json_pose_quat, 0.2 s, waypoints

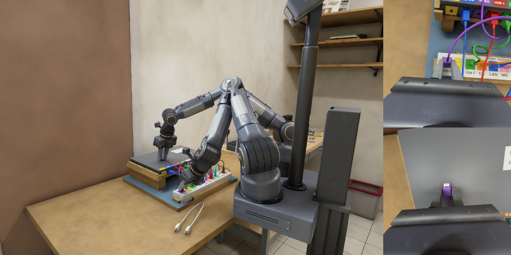R 583 93 135, 25 -4 -97, -17 -99 0, 23. L 376 198 78, 60 -10 -79, -16 -99 0, 19. Base. Camera -185 984 543, 54 -81 -21, -83 -56 2
{"right": {"position": [0.583, 0.093, 0.135], "rotation": [0.011, 0.988, -0.083, 0.129], "gripper": 0.023}, "left": {"position": [0.376, 0.198, 0.078], "rotation": [0.026, 0.944, -0.076, 0.320], "gripper": 0.019}, "base": [0.000, 0.000, 0.000]}

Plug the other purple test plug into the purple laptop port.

{"right": {"position": [0.577, 0.095, 0.134]}, "left": {"position": [0.374, 0.197, 0.070], "rotation": [0.026, 0.948, -0.078, 0.307], "gripper": 0.000}}
